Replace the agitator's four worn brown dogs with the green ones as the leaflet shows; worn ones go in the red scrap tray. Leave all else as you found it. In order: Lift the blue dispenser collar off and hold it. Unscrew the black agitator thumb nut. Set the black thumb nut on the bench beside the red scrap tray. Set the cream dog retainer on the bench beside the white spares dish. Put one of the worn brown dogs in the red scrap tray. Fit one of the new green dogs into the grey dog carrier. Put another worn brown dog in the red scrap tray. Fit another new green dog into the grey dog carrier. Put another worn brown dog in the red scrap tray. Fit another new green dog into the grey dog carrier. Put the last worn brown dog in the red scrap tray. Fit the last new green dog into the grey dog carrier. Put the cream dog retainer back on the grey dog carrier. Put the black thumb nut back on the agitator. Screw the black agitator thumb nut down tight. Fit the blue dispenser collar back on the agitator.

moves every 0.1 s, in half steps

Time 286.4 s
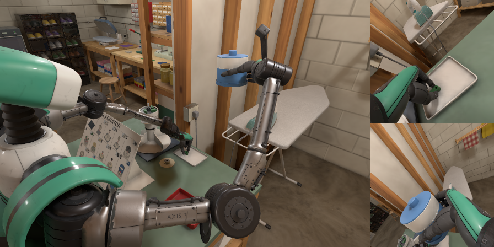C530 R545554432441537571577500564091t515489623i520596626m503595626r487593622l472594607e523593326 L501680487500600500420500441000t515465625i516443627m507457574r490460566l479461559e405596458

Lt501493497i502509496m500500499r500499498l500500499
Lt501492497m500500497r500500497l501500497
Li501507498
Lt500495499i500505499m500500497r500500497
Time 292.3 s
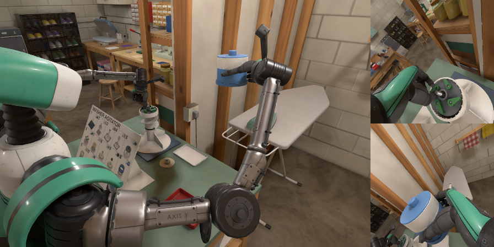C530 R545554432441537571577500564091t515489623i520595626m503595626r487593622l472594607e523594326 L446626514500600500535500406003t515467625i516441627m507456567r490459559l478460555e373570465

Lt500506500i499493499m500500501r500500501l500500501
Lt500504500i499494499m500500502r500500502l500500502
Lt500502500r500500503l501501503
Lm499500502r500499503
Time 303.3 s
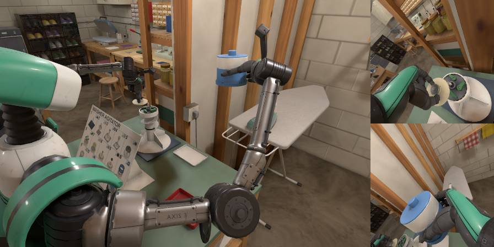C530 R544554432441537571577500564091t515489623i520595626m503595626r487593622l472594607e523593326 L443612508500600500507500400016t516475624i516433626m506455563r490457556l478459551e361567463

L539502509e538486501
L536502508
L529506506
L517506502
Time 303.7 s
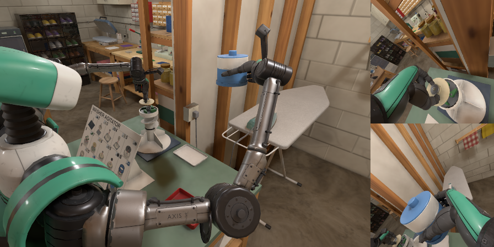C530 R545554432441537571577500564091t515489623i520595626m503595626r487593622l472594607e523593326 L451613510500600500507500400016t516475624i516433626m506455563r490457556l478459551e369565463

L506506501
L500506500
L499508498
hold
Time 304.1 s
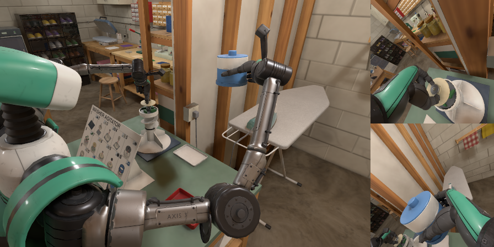C530 R545554432441537571577500564091t515489623i520595626m503595626r487593622l472594607e523593326 L452615511500600500507500400016t516475624i516433626m506455563r490457556l478459551e370566464

hold
hold
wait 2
L498506501
L498514501
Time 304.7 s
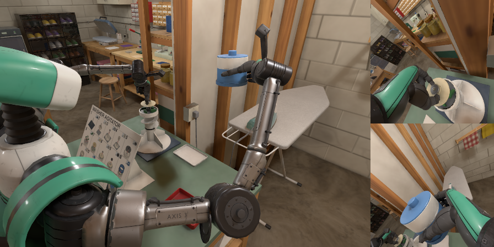C530 R545554432441537571577500564091t515489623i520595626m503595626r487593622l472594607e523593326 L451616511500600500507500400016t516475624i516433626m506455563r490457556l478459551e370566464

L500516500
L499516498
L499514498
L500514500
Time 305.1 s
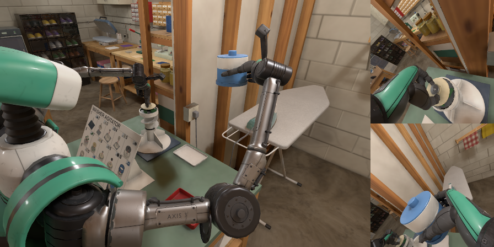C530 R545554432441537571577500564091t515489623i520595626m503595626r487593622l472594607e523593326 L451620511500600500507500400016t516475624i516433626m506455563r490457556l478459551e370567464

L500514500t503485496i501515495
L499512498t502489498i501512497
L499506498t500496499i500504499
Lt499500500i501499500
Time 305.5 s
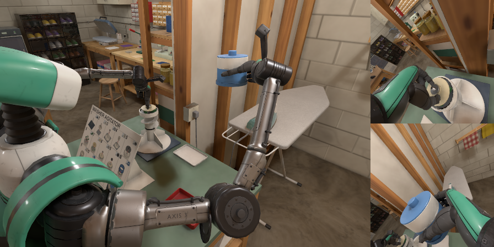C530 R545554432441537571577500564091t515489623i520595626m503595626r487593622l472594607e523593326 L451622511500600500507500400017t517476624i515432626m506455563r490457556l478459551e370568464

Lt499501500i501498500
Lt499502500i501498500
Lt499502500i500498500
Lt499506500i500494500m500501502r500501501l500501501
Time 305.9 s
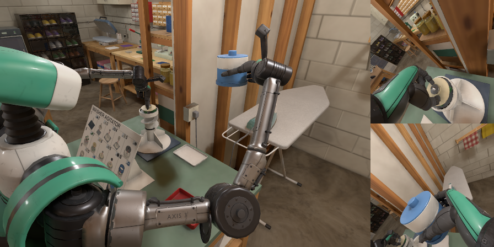C530 R545554432441537571577500564091t515489623i520595626m503595626r487593622l472594607e523593326 L451622511500600500507500400020t516478624i516430626m506455563r490457556l478459551e370568464

Lt499509500i499491500m500501505r500501502l501502503
Lt499510500i499493500m500502507r500502506l500502505
Li500497500m500501507r500501504l500501503
Lt500501500m500500506l500500502
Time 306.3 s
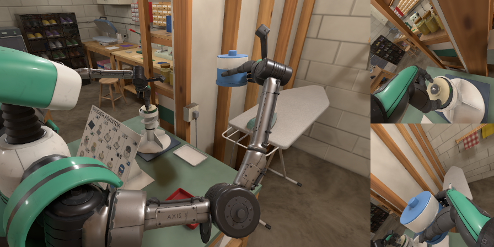C530 R545554432441537571577500564091t515489623i520595626m503595626r487593622l472594607e523593326 L451622511500600500507500400033t515488624i515422626m506457571r490459561l478461555e370568464

Lt501498500i500501500r500502503l501500502
Lt500496500m500500503r500502503
Lt500497500r500501503
Lm500500501r500500502l500500502
L500498500
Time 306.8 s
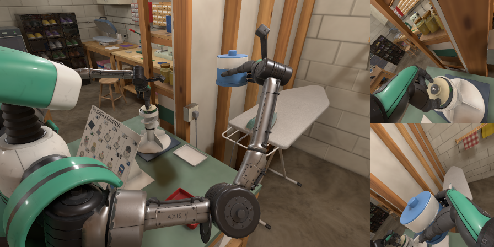C530 R545554432441537571577500564091t515489623i520595626m503595626r487593622l472594607e523593326 L451622511500600500507500400029t515484624i515423626m506457574r490461564l479461557e370568464

L500488500r500500502l500500502
L499476498r500499501
L499466498r500499501
L500462497t500499500i500502500
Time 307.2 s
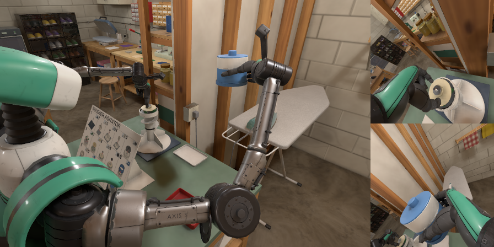C530 R545554432441537571577500564091t515489623i520595626m503595626r487593622l472594607e523593326 L451618511500600500507500400029t515484624i515423626m506457574r490460566l479461559e370567464

L509460486i500501500e508478494
L517466470
L532492446
L545520429
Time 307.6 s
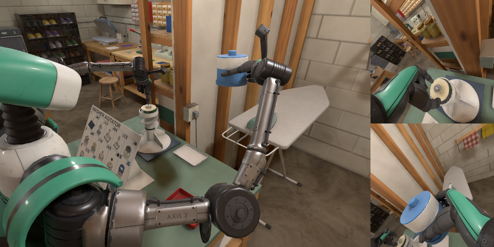C530 R544554432441537571577500564091t515489623i520595626m503595626r487593622l472594607e523593326 L456612504500600500507500400028t515483624i515424626m506457574r490460566l479461559e372564463

L552534419
L554536415e551496495
L554536415e556494491
L551534415e560502490
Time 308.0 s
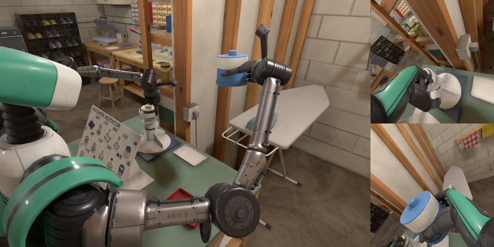C530 R545554432441537571577500564091t515489623i520595626m503595626r487593622l472594607e523593326 L468620486500600501507501400028t515483624i515424626m506457574r490460566l479461559e384563462

L553536413e565504487
L554536415
L552536416
L551536415
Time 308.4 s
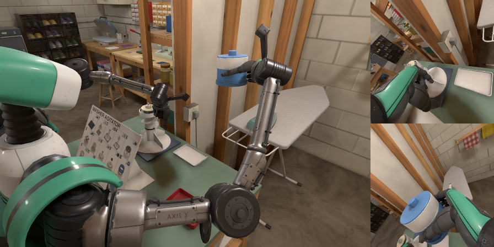C530 R545554432441537571577500564091t515489623i520595626m503595626r487593622l472594607e523593326 L479628468500600500507500400028t515483624i515424626m506457574r490460566l479461559e398565459

L546536411e568514471
L537540410500502500500e558512471
L520546410500510500500e545512477
L505550409500522500500
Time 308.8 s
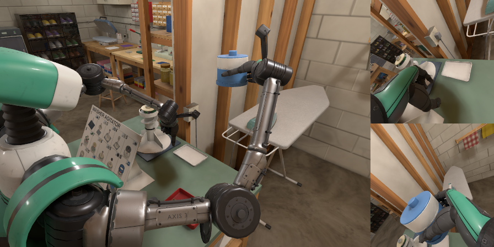C530 R545554432441537571577500564091t515489623i520595626m503595626r487593622l472594607e523593326 L488637448499600501504501400028t515483624i515424626m506457574r490460566l479461559e412568453

L486552411499534498500
L471554414499542498500
L457554419498546501500
L450554423498546501500e490510510
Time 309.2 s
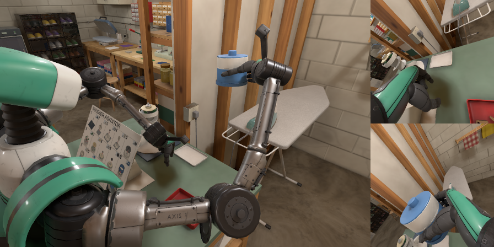C530 R545554432441537571577500564091t515489623i520595626m503595626r487593622l472594607e523593326 L484647431500600501479501402028t515483624i515424626m506457574r490460566l479461559e413572453

L447552425500544500500e493506508
L448552427500542500500e501514502
L451548431498540501500e504514499
L455548439498536501500e509518496
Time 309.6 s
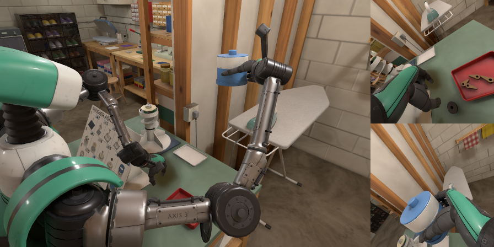C530 R545553432441537571577500564091t515489623i520595626m503595626r487593622l472594607e523593326 L472660413500600501445500417028t515483624i515424626m506457574r490460566l479461559e413574454

L468550457498526501500e512522496
L482546473499516498500
L490542487
L496530495500502500500
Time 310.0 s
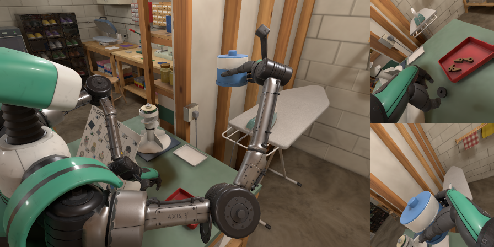C530 R545554432441537571577500564091t515489623i520595626m503595626r487593622l472594607e523593326 L467670406500600500434500425028t515483624i515424626m506457574r490460566l479461559e415580453

L499516498
L500504500
hold
hold
hold
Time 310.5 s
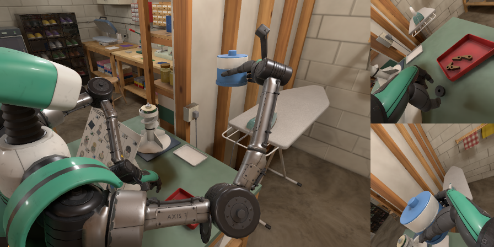C530 R545554432441537571577500564091t515489623i520595626m503595626r487593622l472594607e523593326 L467673406500600500434500425028t515483624i515424626m506457574r490460566l479461559e416581452

L498512501
L500526503
L501528502
L502522499
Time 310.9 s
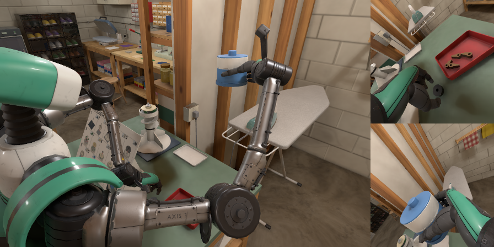C530 R545554432441537571577500564091t515489623i520595626m503595626r487593622l472594607e523593326 L467676407500600500434500425028t515483624i515424626m506457574r490460566l479461559e417584452

L499520498
L499516498
L500510500
hold
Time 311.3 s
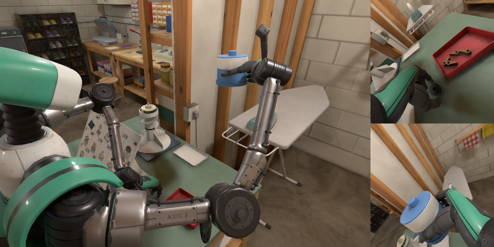C530 R545554432441537571577500564091t515489623i520595626m503595626r487593622l472594607e523593326 L467681406500600500434500425028t515483624i515424626m506457574r490460566l479461559e417587451

hold
Lt500497500i500504500e495506504
Lt500495500i500506500
Li500506500
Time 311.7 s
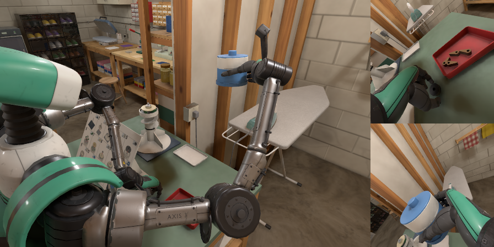C530 R545554432441537571577500564091t515489623i520595626m503595626r487593622l472594607e523593326 L467680407500600500434500425024t515481624i515427626m506457574r490460566l479461559e417588452

Lt500495500i500507500
Lt500496500i500507500
Rt500535504 Lt500496500i500507500
Lt500498500i500504499
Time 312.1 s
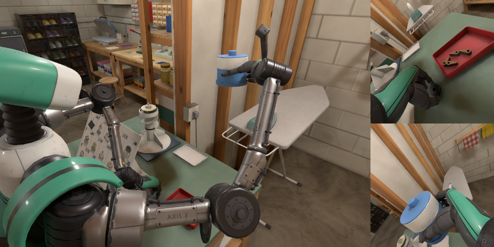C530 R545554432441537571577500564091t515489623i520595626m503595626r487593622l472594607e523593326 L467680407500600500434500425018t515478625i515433626m507457574r490460566l479461559e417588452

Lt500492498i501509497m500500498r500500499l500500499
Lt501486497i502513496m500500497r500500497l501500497
Lt501484496i502514496m500500497
Lt502483496i502514496m500500497r500500497
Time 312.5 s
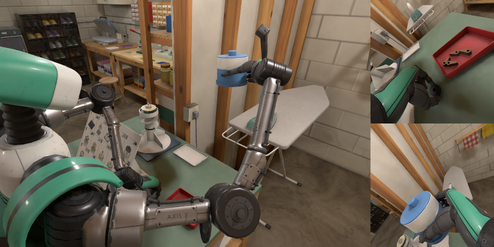C530 R545554432441537571577500564091t514489623i520595626m503595626r487593622l472594607e523593326 L467681407500600500434500425017t515477624i515434625m507456572r491460563l479461557e417588452

Lm500500497r500500497l500500498
Li502515496m500500497l500500498
Lt501485497m500500497r500500497l500500498
Lm500500497r499500497l500499498
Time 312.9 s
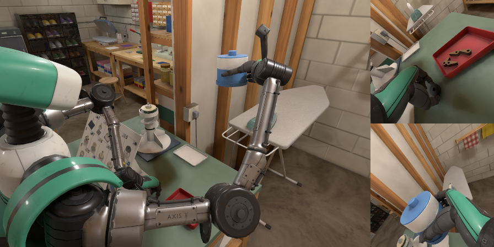C530 R545554432441537571577500564091t514489623i520595626m503595626r487593622l472594607e523593326 L467681407500600500434500425017t515477624i515434626m507456568r491460560l479461555e417588452

L499496498
L499484498m500500497r500499498l500499498
L500468500
L500450503
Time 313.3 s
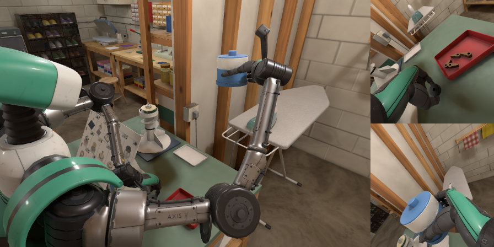C530 R545554432441537571577500564091t514489623i520595626m503595626r487593622l472594607e523593326 L467676406500600500434500425017t515477624i515434626m507456565r490459558l479459552e416586452

L502440503t502484496m500499498r500499498l500499498e488462507
L517436512500492500500e489458506
L534434525498484501500e491464502
L549438536498478501500r499498499e496472498
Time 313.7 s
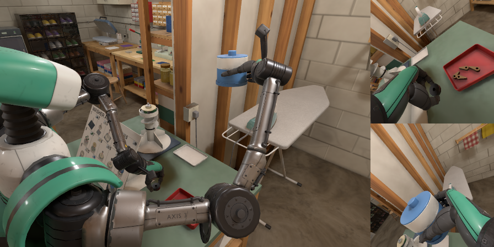C530 R544554432441537571577500564091t514489623i520595626m503595626r487593622l472594607e523593326 L472662410500600500440500420017t515476624i515434626m507455563r490458556l478458551e413578454

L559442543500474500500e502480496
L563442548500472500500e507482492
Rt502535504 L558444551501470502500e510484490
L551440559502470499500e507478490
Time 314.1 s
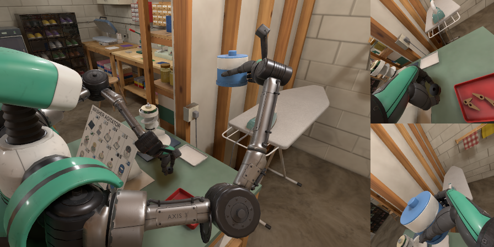C530 R545554432441537571577500564091t514489623i520595626m503595626r487593622l472594607e523593326 L485649422499600500459500409017t515476624i515434626m507455563r490457556l478458551e414574452

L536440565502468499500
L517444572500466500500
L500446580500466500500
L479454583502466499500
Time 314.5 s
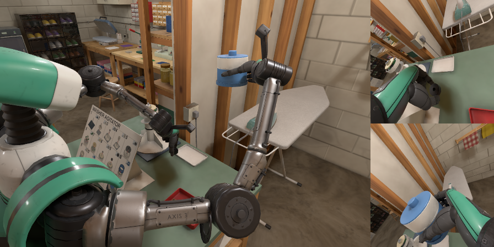C530 R545554432441537571577500564091t515489623i520595626m503595626r487593622l472594607e523593326 L488637438500600500483499401017t515476624i515434626m507455563r490457556l478458551e412570453

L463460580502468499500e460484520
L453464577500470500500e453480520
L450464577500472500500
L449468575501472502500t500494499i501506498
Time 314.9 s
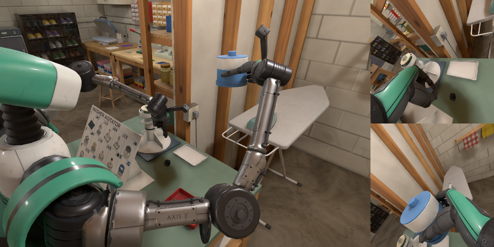C530 R545554432441537571577500564091t515489623i520595626m503595626r487593622l472594607e523594326 L478630455500600499506499400000t517462621i517448622m507455563r490457556l478458551e401566458

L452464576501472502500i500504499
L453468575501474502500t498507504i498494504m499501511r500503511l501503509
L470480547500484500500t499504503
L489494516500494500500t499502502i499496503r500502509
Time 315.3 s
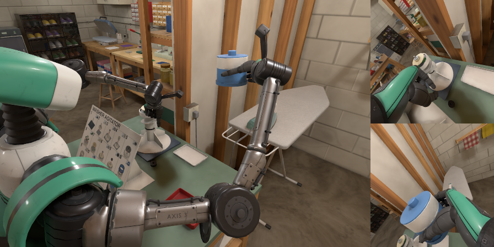C530 R544554432441537571577500564091t515489623i520595626m503595626r487593622l472594607e523593326 L470624468500600499521499402001t515466624i516443625m506457572r490460565l479461559e392566461

Lt500496501i501503501
L500500497t500495500i501505500
L500498500500500500500t500495500i501506499
L497502500500498500500t500503500i499495499
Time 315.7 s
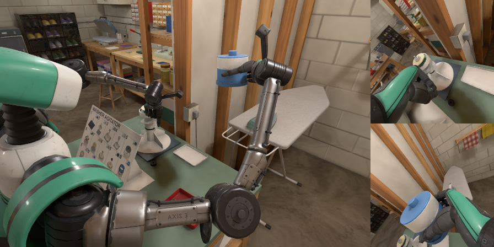C530 R545554432441537571577500564091t515489623i520595626m503595626r487593622l472594607e523593326 L470624468500600499521499402000t515461624i517448626m506456574r490460566l479461560e392566461

L493516498500490500500t500510500i498488500
L491534494500480500500t500515500i498482500
L488550494500470500500t500516500i499483500
L484564492500462500500e524520499
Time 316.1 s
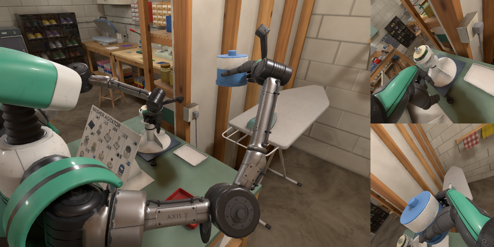C530 R545554432441537571577500564091t515489623i520595626m503595626r487593622l472594607e523593326 L467633467500600499538500408019t515477625i515430625m506456574r490460566l479461560e395569461

L478578491500454500500e528518494
L476586488502450499500e532528493
L476588488502446499500e529544496
L476586488500448500500e525550496
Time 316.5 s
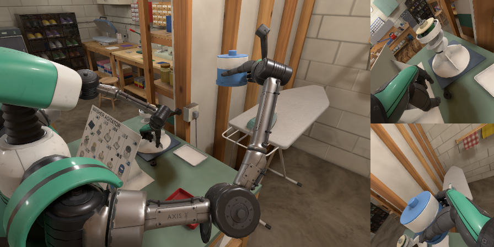C530 R545554432441537571577500564091t515489623i520595626m503595626r487593622l472594607e523593326 L463650464500600500567500425025t515481625i515426625m506456574r490460566l479461560e401576460

L478580491500452500500e518550497
L482570493500462500500e516542495
L489558496500478500500
L495548496500492500500
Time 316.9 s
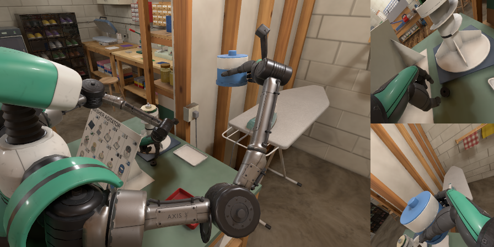C530 R545554432441537571577500564091t515489623i520595626m503595626r487593622l472594607e523593326 L459667463500600500585501447025t515481625i515426625m506456574r490460566l479461560e405585459

L496536498
L499524498
L500512500
hold
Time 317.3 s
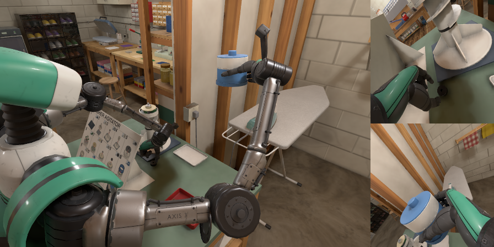C530 R545554432441537571577500564091t515489623i520595626m503595626r487593622l472594607e523593326 L459672463500600500585500448025t515481625i515426625m506456574r490460566l479461560e406588459

hold
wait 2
L504510505492498503500
L509522508486498508500
L508524507488500507500
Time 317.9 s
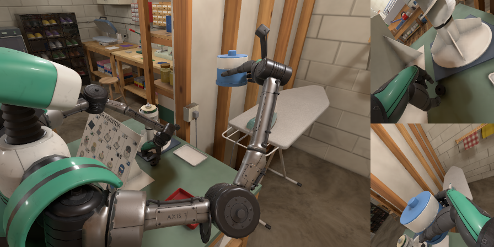C530 R545554432441537571577500564091t515489623i520595626m503595626r487593622l472594607e523593326 L460675464496600494586500448025t515481625i515426625m506456574r490460566l479461560e408591458

L504520505491500504500
L501518502
L500516500
L500516500
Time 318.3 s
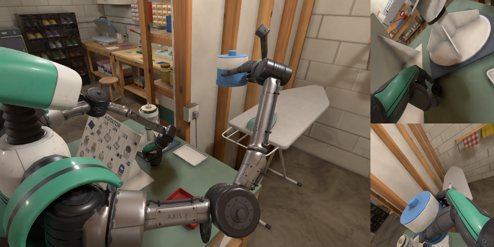C530 R545554432441537571577500564091t515489623i520595626m503595626r487593622l472594607e523593326 L460679464495599491586500448025t515481625i515426625m506456574r490460566l479461560e409594456

L500516500
hold
hold
Lt500496500i500502500
Lt500494500i500505500
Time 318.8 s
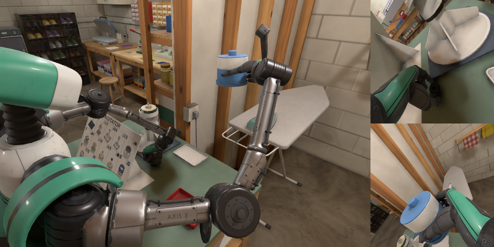C530 R545554432441537571577500564091t515489623i520595626m503595626r487593622l472594607e523593326 L460680464495599491586500448024t515480625i515426625m506456574r490460566l479461560e410595456

Lt500494500
Lt500495500i500505500
Lt500498500i500502500
Lt500495499i500505499r500500499l500499499
Lt501490497i501510497m500500497r500500497l500499498
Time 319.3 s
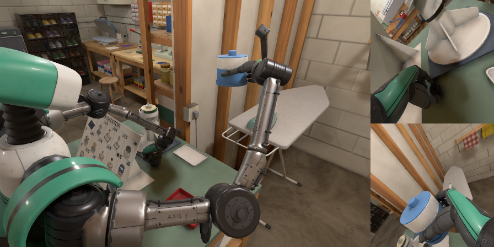C530 R545554432441537571577500564091t515489623i520595626m503595626r487593622l472594607e523593326 L460680464495599491586500448018t515476625i515429626m506456574r490460566l479461560e410595456

Lt501486496i502514496l501500497
Lm500500497r500500497l501500497
Lt501486497i502514497m500500497r500500497
Li501514497m500500497l501499498
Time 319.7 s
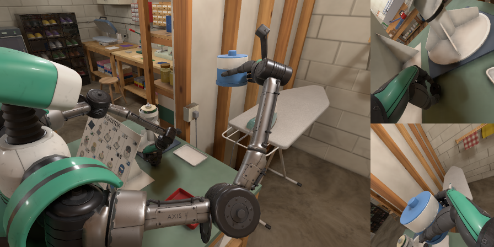C530 R545554432441537571577500564091t515489623i520595626m503595626r487593622l472594607e523593326 L460680464495599491586500448015t515474624i516431625m506456570r490460562l479461556e410595456

Lm500500497r500500497l500500498
Lt500491498i500509498m500500497l500500498
Lt500494499i500506499m500500497r500499497l500500498
L500484500i501506499m500500497l500499498
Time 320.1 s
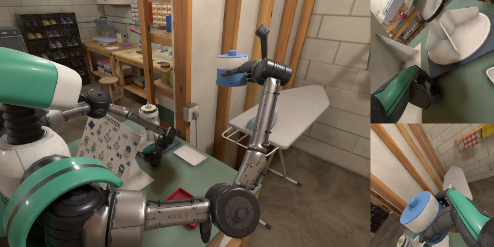C530 R545554432441537571577500564091t515489623i520595626m503595626r487593622l472594607e523593326 L460680464495599491585500448016t515475624i515431625m506456566r490460559l479460553e410595456

L498468501m500499498
L497452500r500499499l500499499e493470508
L497442500
L496430508501502502500
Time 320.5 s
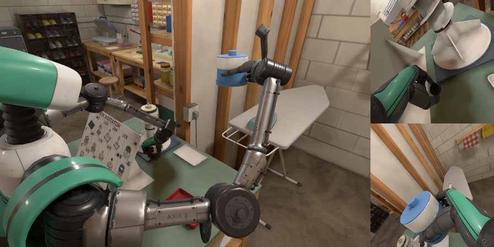C530 R545554432441537571577500564091t515489623i520595626m503595626r487593622l472594607e523593326 L460669464495599491585499448017t515475624i515431625m506455564r490459558l478459552e408589458

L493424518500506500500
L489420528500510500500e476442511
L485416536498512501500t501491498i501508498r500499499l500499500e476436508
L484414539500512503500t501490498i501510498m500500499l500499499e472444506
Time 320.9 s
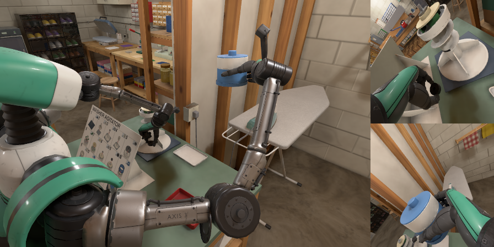C530 R545554432441537571577500564091t515489623i520595626m503595626r487593622l472594607e523593326 L458651471494599491581499441017t515475624i515431625m506455564r490458557l478459552e402578460

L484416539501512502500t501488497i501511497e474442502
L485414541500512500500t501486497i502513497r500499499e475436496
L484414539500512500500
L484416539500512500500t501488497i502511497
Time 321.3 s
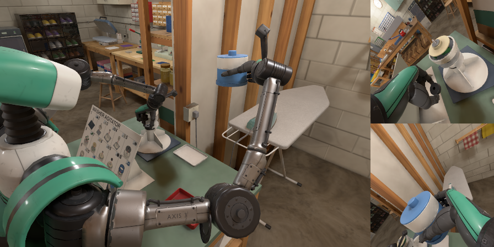C530 R545554432441537571577500564091t515489623i520595626m503595626r487593622l472594607e523593326 L454633480494599492575499434016t515474624i516431625m506455563r490457556l478458551e396565460

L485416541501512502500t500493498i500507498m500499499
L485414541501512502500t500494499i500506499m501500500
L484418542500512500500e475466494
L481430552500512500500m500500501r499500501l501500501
